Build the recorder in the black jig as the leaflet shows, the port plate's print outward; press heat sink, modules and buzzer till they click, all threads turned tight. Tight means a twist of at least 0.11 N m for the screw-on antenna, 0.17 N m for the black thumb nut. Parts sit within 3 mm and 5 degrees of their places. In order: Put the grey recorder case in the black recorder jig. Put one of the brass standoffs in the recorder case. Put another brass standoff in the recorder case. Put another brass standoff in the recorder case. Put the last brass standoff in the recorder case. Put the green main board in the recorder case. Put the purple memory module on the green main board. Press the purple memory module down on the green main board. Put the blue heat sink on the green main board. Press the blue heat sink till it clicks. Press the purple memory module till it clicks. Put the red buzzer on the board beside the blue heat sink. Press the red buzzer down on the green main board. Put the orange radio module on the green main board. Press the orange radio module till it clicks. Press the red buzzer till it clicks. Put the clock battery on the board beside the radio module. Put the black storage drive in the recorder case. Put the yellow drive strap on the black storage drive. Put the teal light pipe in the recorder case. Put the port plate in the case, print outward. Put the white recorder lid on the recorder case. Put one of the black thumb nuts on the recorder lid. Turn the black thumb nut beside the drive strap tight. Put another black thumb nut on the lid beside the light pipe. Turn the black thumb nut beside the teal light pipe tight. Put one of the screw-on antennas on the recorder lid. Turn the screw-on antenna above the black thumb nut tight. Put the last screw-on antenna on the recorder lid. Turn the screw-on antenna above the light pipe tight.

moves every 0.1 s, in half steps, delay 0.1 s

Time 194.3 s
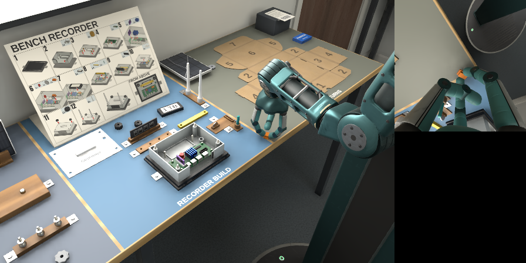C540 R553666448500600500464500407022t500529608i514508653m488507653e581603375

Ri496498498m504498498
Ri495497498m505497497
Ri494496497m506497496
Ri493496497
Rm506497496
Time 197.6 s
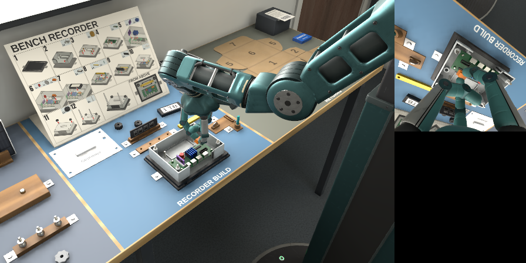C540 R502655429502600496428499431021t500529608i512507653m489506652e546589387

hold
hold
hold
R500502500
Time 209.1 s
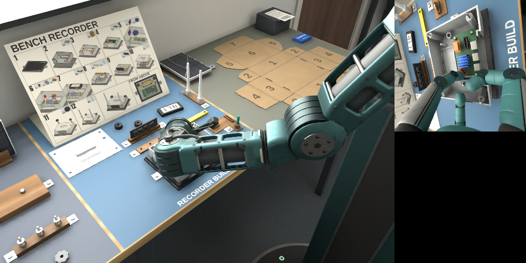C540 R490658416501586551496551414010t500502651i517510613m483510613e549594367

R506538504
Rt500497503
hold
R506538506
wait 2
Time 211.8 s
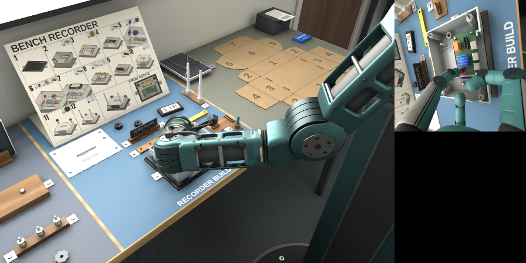C540 R490657416502587550497550413015t500492657i517510613m483510613e551595366

R502502502t500507496
R500504502
R500506502
R500508502
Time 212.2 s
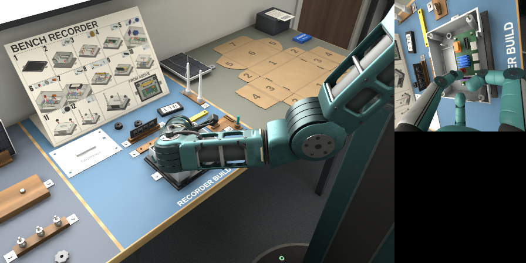C540 R490657416502587550496550413010t500500653i517510613m483510613e551595367

R502510500
R502514500
R502518502500500500500
R502522502
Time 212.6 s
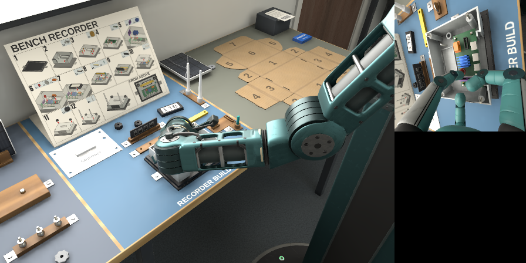C540 R490658417502586550496550414010t500500652i517510613m483510613e550595367

R502526502
R504530502t500500501
R504532504
R504534504
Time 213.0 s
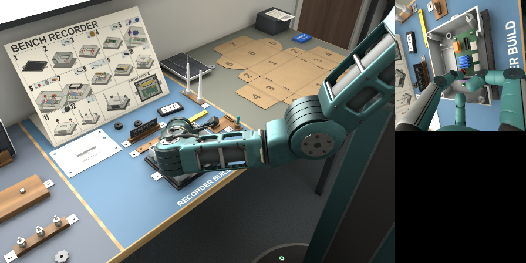C540 R490658417501586551496551414010t500500651i517510613m483510613e549595367

R504536504
Rt500500502
R504536504
hold
Rt500499502
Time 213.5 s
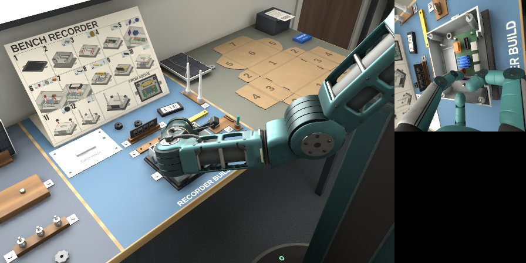C540 R490658417501585552496552415010t500501652i517510613m483510613e549594367

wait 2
R504534504
R504528502t500498503
R502518502
R500506500494500498500
R500494502488500498500t500498502
R500482504478500501500t500497502
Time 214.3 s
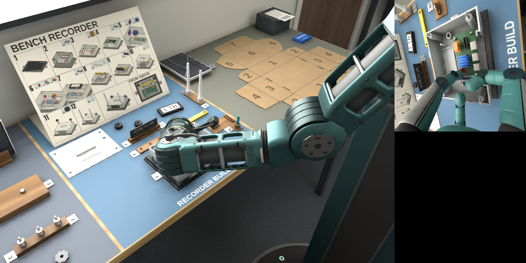C540 R490658416502586550496550414010t500500654i517510613m483510613e550595367

R500474508464500501500t500500499
R502474508452500502500t500501498
R500478510448500502500t500502498
R498482510450500502500t500501499
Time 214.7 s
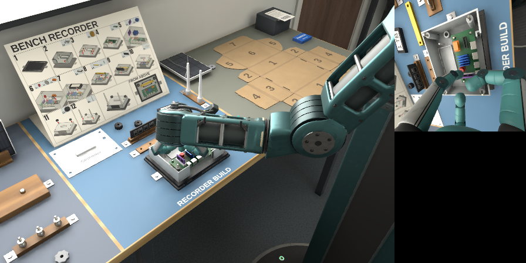C540 R490654417502596529496529404010t500499654i517510613m483510613e553596370

R498488510462500501500
R498494506474500501500
hold
hold
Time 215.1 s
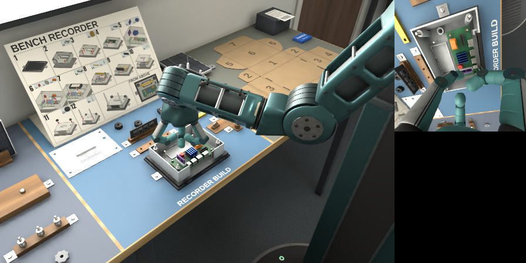C540 R490651418500600502496502400010t500500653i517510613m483510613e551594377

R502500498
hold
Rt500503497i491495503m509495503
Rt500490502
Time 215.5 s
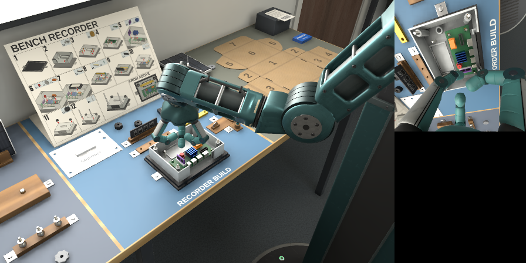C540 R490651418500600500496500400010t500500653i517510613m483510613e551594377

Rt500483504i491495503m509495503
Rt500483503i492495503m508496503
Rt500483502i494496504m505497504
R500500500t500483501i495497504m504498505
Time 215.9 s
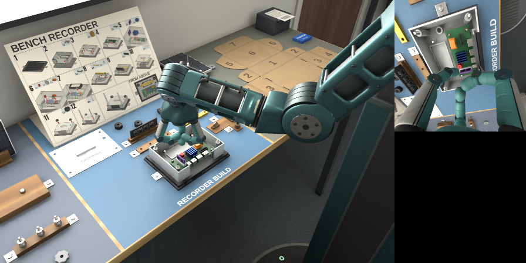C540 R490651418500600500496500400006t500486655i509505619m492505618e551594377

Rt500485500i496498505m503498505
Rt500492499i498499505m502499506
Rt500499498i499499506m501500506
Rt500503497i500500506m499500506
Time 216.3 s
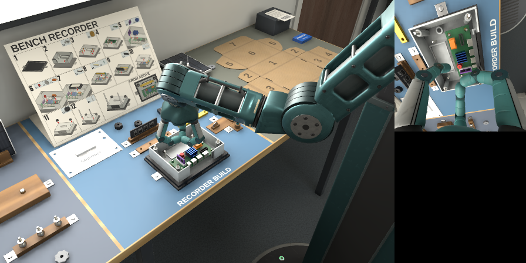C540 R490651418500600500496500400016t500468656i508505629m493504628e551594377

Rt500504497i502501507m498501507
Rt500505497i503502507m497502507
Rt500505497i504502507m497502507
Rt500485500i492495502m510494501
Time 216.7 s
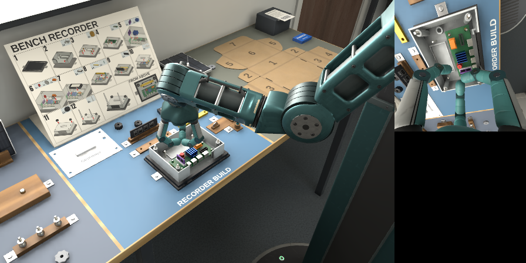C540 R490651418500600500496500400016t500472652i510506638m491505637e551594377

Rt500493498i496498504m506497503
Rt500519495i499500505m502499504
Rt500528494i504502506m497502506
Rt500530488i505503506m496502506
